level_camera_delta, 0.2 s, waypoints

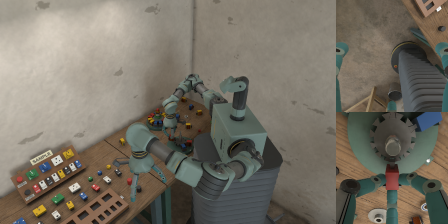R -5 1069 1344, 0 100 0, -68 0 -73, 18, tips 0 -18 147, 16 9 146, -13 7 145. L -113 779 688, 0 100 0, -61 0 79, 142, tips 0 82 147, 71 -41 147, -71 -41 147. Base. Camera 1159, -1 55 84, 100 2 0

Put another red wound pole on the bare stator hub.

R499501501499500499485t501512494i488488493m506495496 L500500500 B500500500
